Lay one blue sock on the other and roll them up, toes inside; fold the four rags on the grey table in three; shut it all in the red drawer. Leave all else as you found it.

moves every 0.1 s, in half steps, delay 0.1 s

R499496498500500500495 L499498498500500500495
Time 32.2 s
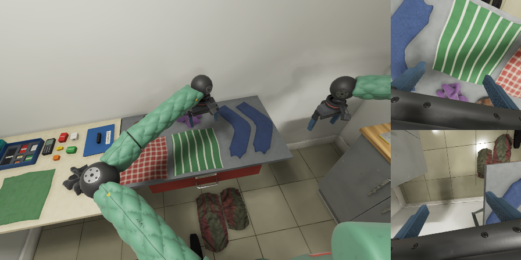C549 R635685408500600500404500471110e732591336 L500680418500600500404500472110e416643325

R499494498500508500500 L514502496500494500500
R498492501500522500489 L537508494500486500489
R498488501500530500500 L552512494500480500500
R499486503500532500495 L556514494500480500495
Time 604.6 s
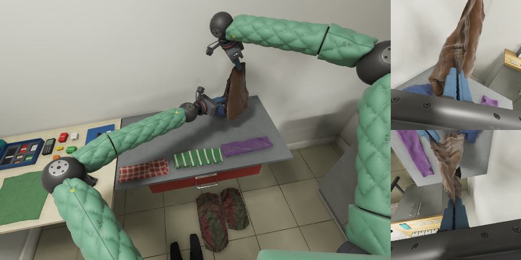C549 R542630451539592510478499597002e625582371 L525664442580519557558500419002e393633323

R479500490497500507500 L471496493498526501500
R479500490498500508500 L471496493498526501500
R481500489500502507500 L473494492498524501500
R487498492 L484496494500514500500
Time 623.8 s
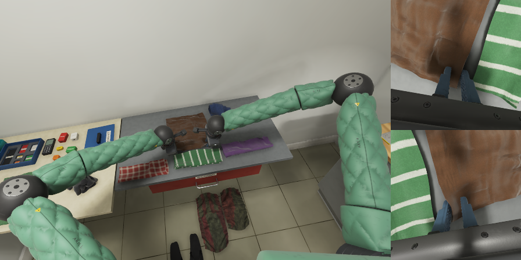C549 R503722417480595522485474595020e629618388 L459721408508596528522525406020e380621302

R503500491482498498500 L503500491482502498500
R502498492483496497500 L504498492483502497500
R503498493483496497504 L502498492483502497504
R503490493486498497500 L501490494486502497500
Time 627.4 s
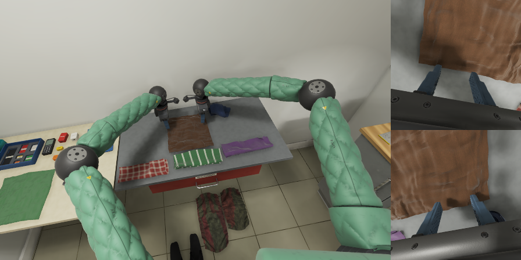C549 R496712457495600499484500599055e606626393 L447712448505600501516500401055e403627330

hold
L502500499
R499498498
hold
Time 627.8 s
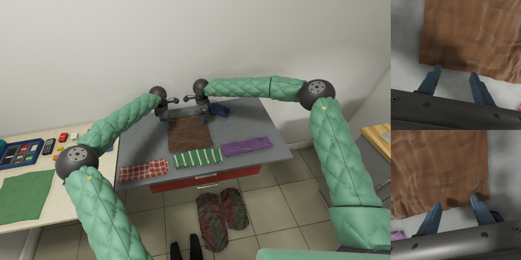C549 R496712457495600499484500599055e606626393 L447713449505600501516500401055e403627330

hold
hold
R508506497 L505506497
R513516494 L508516494
R516522492 L511520491
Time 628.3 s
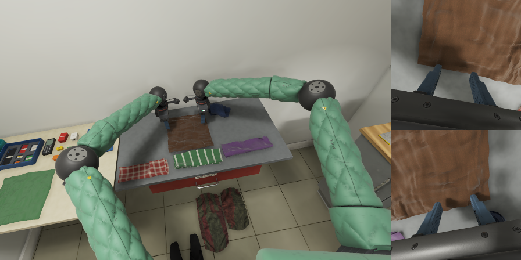C549 R497714456495600500484500599055e606626394 L447714448505600501516500401055e403628330

R514520493 L509520492
R508518494 L506518494
R503516498 L503516498
R502516499 L502514499e514524517
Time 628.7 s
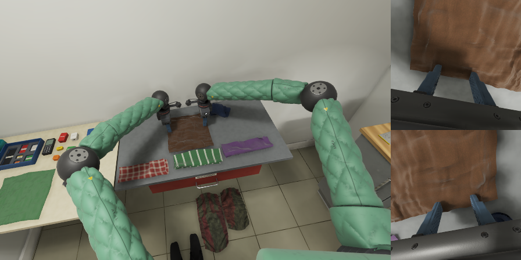C549 R499719455495600500483500599055e608628394 L449719447505600501516500401055e403630331

R502514499 L501514497e514522517
R501506497 Le512520514
L501500497502500499500
R502496499
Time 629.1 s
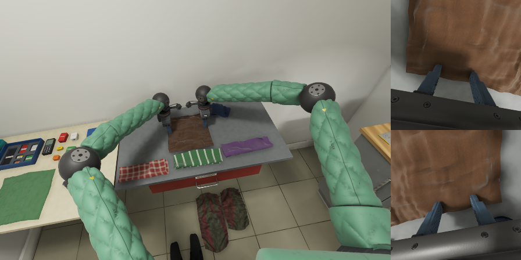C549 R499722455495600499484500599055e608630394 L449722447505600501516500401055e403631331

L500496500
hold
R502500499 L502500499
R501502497 L501502497
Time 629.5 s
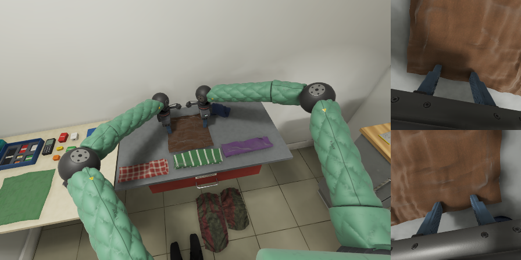C549 R499722456495600499484500599055e608630394 L449722447505600501516500401055e403631331

R501504497 L501502497
R501504497 L502502499
R502502499 L503504498
R502502499500500500491 L503504498500500500492
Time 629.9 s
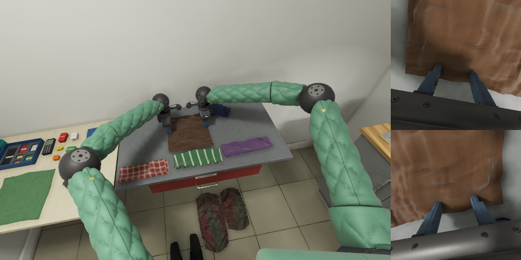C549 R499723455495600500484500599055e608631395 L449723447505600501516501401055e403632331

R501504497
R501506497 L501504497
hold
R502504499500500500495 L500504500500500500494
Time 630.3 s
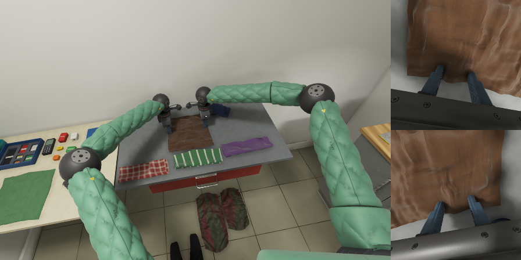C549 R499723455495600500484500599046e608631395 L449723447505600501516500401047e403632331

hold
R502504499500500500493 L502504499500498500494
hold
R502504499500500500494 L501504497500500500494
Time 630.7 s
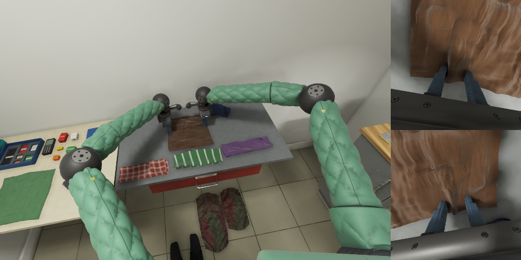C549 R499723455495600499483500599035e607631395 L449723447505600501517500401035e403632332

hold
R501504497500500500494 L501504497500500500493
hold
R502504499500500500493 L501502497500500500494
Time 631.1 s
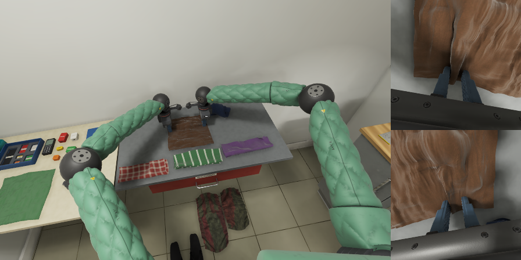C549 R499723455495600499483500599024e607631395 L449723447505600501517500401023e403632332

hold
R501504497498500501494 L499504498500500500494
hold
R502502499500500500496 L501502497500500500495
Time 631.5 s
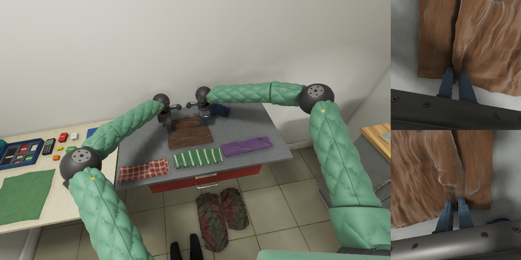C549 R499723456495600499484500599011e607632395 L449723447505600501517500401012e403632332

hold
R501504497 L501504497500500500495
L501504497500500500495
L501502497500500500495
R501504497500500500495
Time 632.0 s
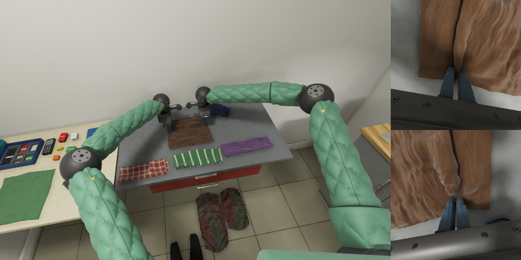C549 R499723456495600499484500599006e607632395 L449723447505600501517500401009e403632332

L501504497
hold
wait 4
R501500497 L501500497499500498500
R502494496499500503500 L499496496
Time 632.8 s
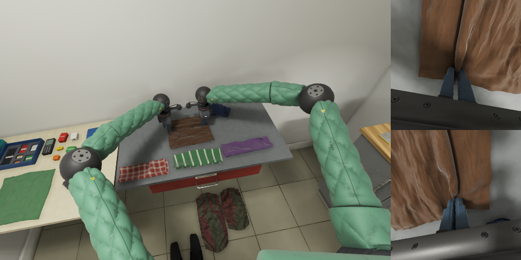C549 R499723456495600499484500599003e607632395 L449723447505600501517500401009e403632332

R501492494 L499492496
R501488494 L500488493
R502482492503500501500 L503484491503500501500
R503480491506500501500 L502480489504500499500
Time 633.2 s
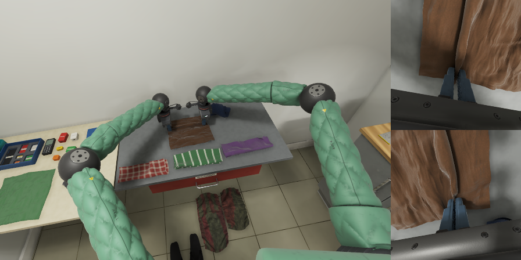C549 R499722455494600499484500599003e608631395 L449722447505600501517500401008e403632331

R505480489507500500500 L502480489506500501500
R503482491506500501500 L503482491506498501500
R503482491506500501500 L503482491506498501500
R503482491506500501500 L502482489507500500500
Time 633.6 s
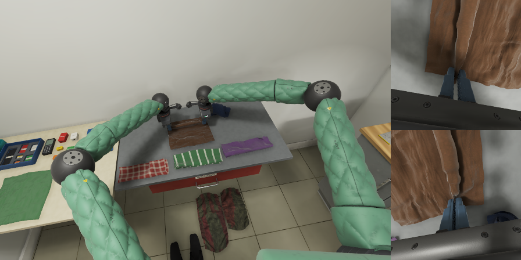C549 R499718453493600504484495599003e611628394 L450718445505600505517504402008e400629328

R503480486508500502500 L504478485508500502500
R505478482511500502500 L506476479511498502500
R507476478513500501500 L506476477511498502500
R507476478513500501500 L506476477511498502500
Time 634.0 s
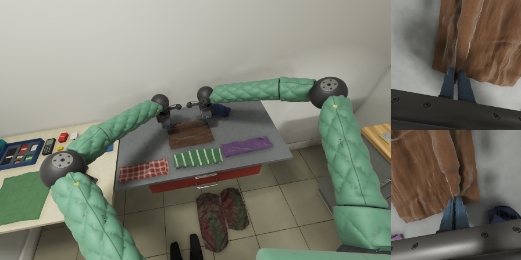C549 R500714450492599511484488598003e614623392 L450714441504599513518512402008e397625324

R506476479511500502500 L506476479511498502500
R507480481512500504500 L506480477511498502500e492488488
R509486477514500503500 L509484474514498503500
R510492472517500503500 L509490470517498503500
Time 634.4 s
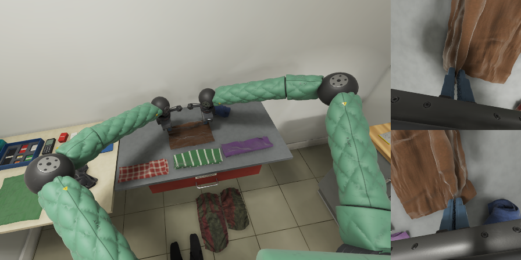C549 R501710446490597520484479596003e619618390 L451710437502598522519521404007e393620318

R509494470518500502500e504484492 L508494468518498502500
R507492471519500504500e502482492 L509494467518498502500
R507494471518500502500 L508494468517498503500
R508496473518500502500 L509496470517498503500
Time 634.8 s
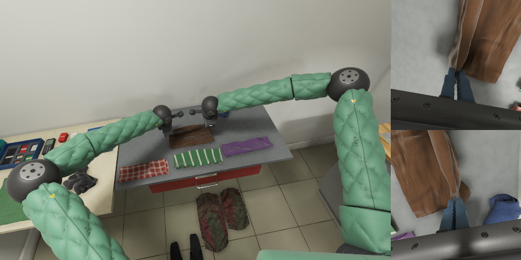C549 R503709440488594533485465592003e622611387 L453709430499594535520534408007e388616311

R508504476519500504500 L510504472517498503500
R508510476518500505500 L507510474518498505500e483522492
R508514476517500503500 L507514474518498505500e476540492
R507514478517500503500 L507516474517498503500e479538494
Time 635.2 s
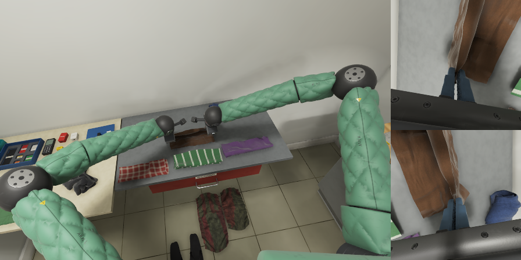C549 R504711434485588546486453587003e624608385 L455711424495588547520547414007e384615306

R506514477518500502500 L507516474518498502500e485530496
R508514476518500502500e503532512 L508512476519498504500
R507516478514500503500e512550518 L508512476515498504500
R508518483511500502500e509548518 L508516480509498503500
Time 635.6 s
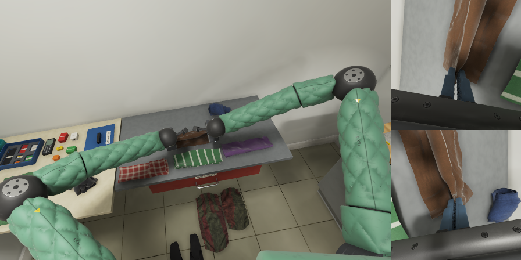C549 R505714429484581556487442580003e625610386 L456714419493581559520559422007e380620302

R506516484511500502500 L508518483508498502500
R506518484509500503500 L505518482508500502500
R503512491 L502512489
R501510494 L501510494
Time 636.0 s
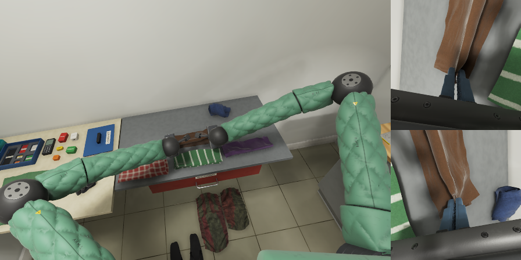C549 R506719426482577562488436576003e628616388 L457719415491577563520564426007e378624301

R502506499 L502506499
hold
hold
hold
hold
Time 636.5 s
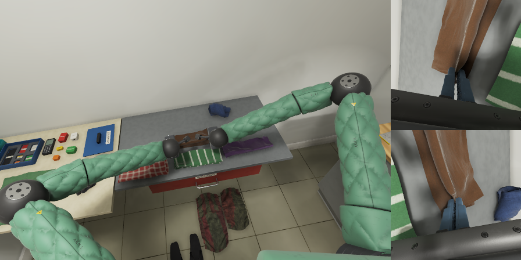C549 R506720426482577562488436576003e627618389 L457720415491577563520564426007e377626301

hold
R502496499 L503496498
hold
R503496498
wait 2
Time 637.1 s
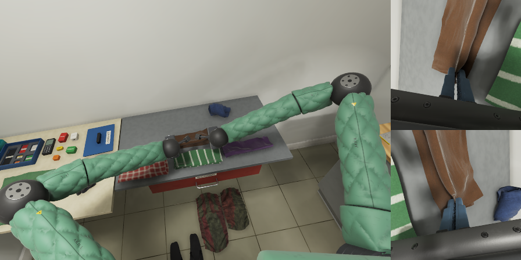C549 R506720426482577562488436576003e628617388 L457720415491577563520564426007e377626301

R501496494 L501496497
R503496491502502499500 L501494494501502502500
R502494489 L503494493
R502494489502502499500 L503494493500502500500
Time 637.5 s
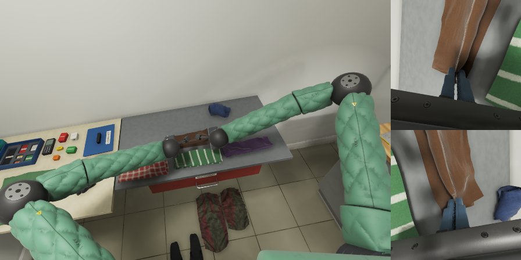C549 R506720425483576562488436576003e627617388 L457719415491577564519564426007e377626301

R503494491500504500500 L504496495500504500500
R503496491 L504496495
R503500491 L503498493
R503502493 L501500494
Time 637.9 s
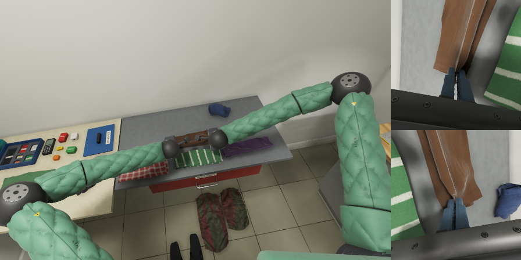C549 R507719423484576563489436576003e627617388 L457719414492576564518564425007e376626300

R502502496 L502502496
hold
hold
hold
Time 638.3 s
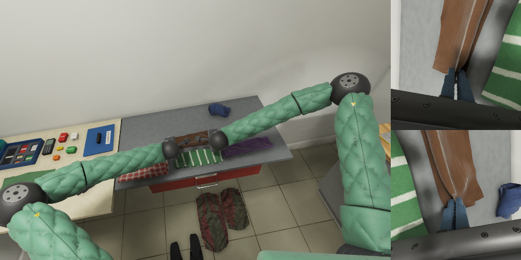C549 R507720422484576562489436576003e627617389 L457720413492576564517564425007e376626300

R503492498502500499510 L502492499500500500504
R503490498502502499519 L503490498501500502515
R502490496500502500500 L502490496
R502490496500500500508e493498500 L502490496500502500505e507494507
R502488496498500501500 L502488496497502499500e506492506
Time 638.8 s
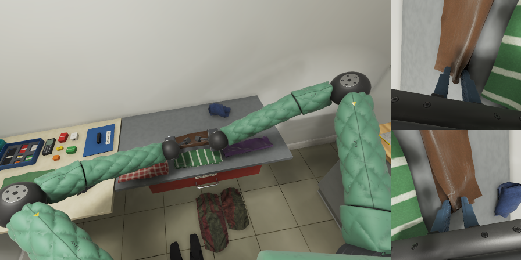C549 R507719422485576563490436576022e627617388 L457719413492576564517565426022e376626300

R503484493496500501505 L503484493496500501505e507494507
R503484491494500499500 L503484493496500501500e506492506
R502484492494500499503 L504482492494500499504
R501478494490500499500 L503478493489500498500
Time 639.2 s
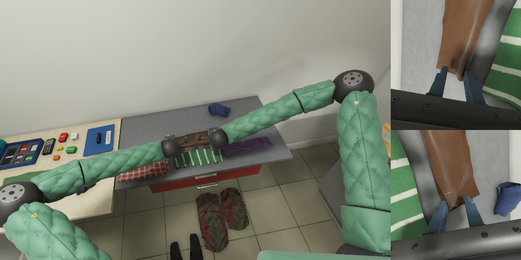C549 R507716421485578561489438577032e627614387 L458716412493578562517563424031e377622299

R502470496484500498503 L502470496486500497503
R502466496483498497500 L503466498483502497500
R502468496483498497504 L502468496481502496503
R502468499481500496500 L501466497482500498500
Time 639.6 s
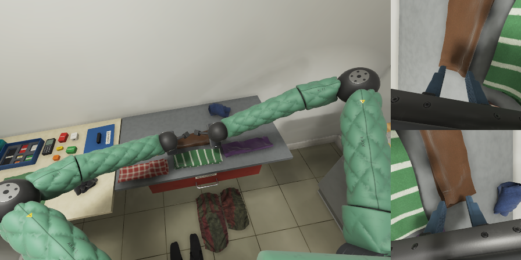C549 R507711420486584553488446583038e629611386 L458711411495584554517554418038e378617298

R502468496482500498503e498492497 L502468496482500498503e516480513
R502466496483498497500 L503466498482502498500e516484513
R502468496483498497500 L503466498483502497500e513490513
R501480497489500498500 L502480496
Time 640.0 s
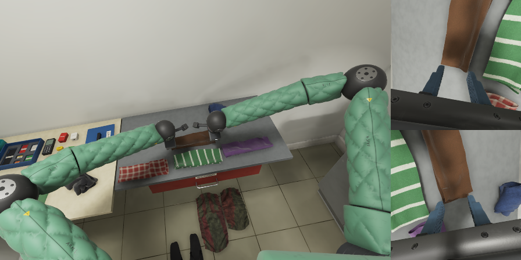C549 R507704420488590541486458590045e631607384 L458704411497591542518542411044e380612298

R502492499 L503492498497500499500
hold
hold
R497494466500500500497
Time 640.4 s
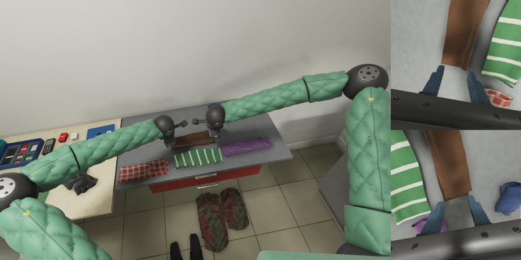C549 R507702420489593536485462592045e631607383 L458702411498593538518537409044e381611298

R493492435501500497500
R492490423501502494500 L501496497
R492490423501502494494e468482499
R491490425e467480498
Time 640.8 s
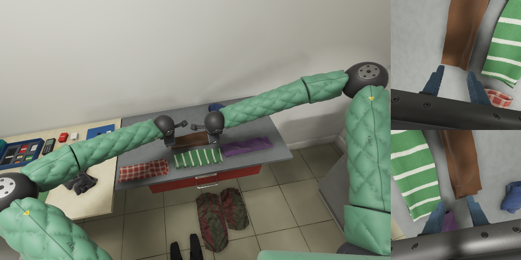C549 R506701409491593537485462591042e629604383 L458702411498593538518538409044e381611298

R492492426501500497500
R493502428
R493510432499502498496
R493516432e466502506
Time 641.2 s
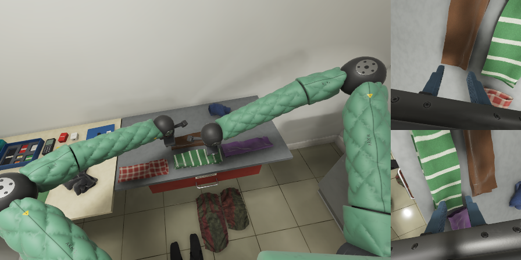C549 R504700393493592537485462591036e623599382 L458702411498593538518538409044e381610298

R493516432e464502504
R493514432e466504506
R493514432500498500496e465506509
R494516434e460506508
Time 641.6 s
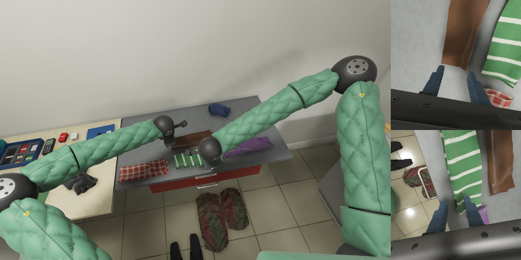C549 R502704378494593537485462591032e616598382 L458702411498593538518538409044e381611298

R493516435e457506507
R493516435e456508506
R493516435e456510506
R496508462e473510506
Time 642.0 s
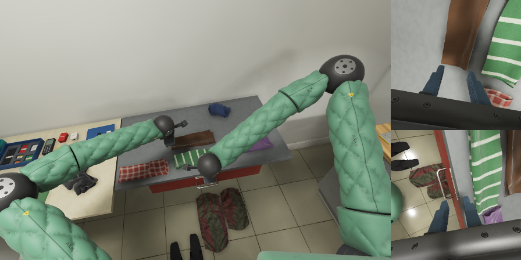C549 R500708363494593537484462591028e607597382 L458702411498593538518538409044e381611298

R502500484500500500497
hold
R503498501
hold
